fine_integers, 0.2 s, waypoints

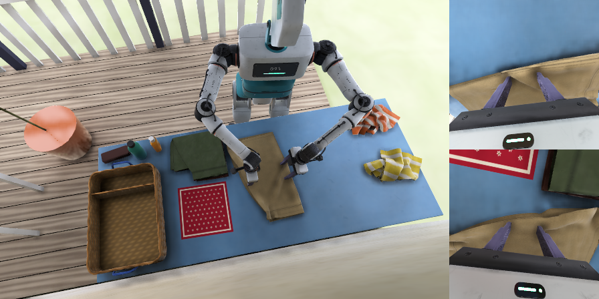R 561 -123 21, 0 0 -100, -99 -16 0, 71. L 531 72 24, 4 -25 -97, 99 16 0, 71. Base. Camera 914 -218 1296, -37 -2 -93, 1 100 -3
56127,-12302,2137,23918,-20363,6,7074,53125,7150,2446,19064,22306,-2507,7065,0,0,0

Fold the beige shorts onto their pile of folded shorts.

56124,-12302,1437,23952,-20359,37,7073,53124,7151,1746,19059,22304,-2501,7066,1,-1,-5
